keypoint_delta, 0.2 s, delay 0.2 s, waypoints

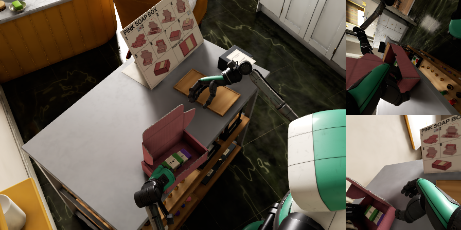R 89 1013 807, -44 56 -70, -80 9 59, 47, tips 15 16 124, 21 77 125, 4 77 125, -12 79 121, -27 80 109. L -60 1116 514, -32 89 33, -73 -1 -68, 37, tips 15 -24 124, 21 -75 125, 4 -79 125, -13 -68 122, -28 -91 109. Base. Camera 1904, -1 81 59, 100 1 0

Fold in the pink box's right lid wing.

R502499499504500498497501503t501499499i500500500m500500500r500500500l499501500 L501498499508500506493500493t500497500i500508500m500508500r500508500l500500500 B500500500
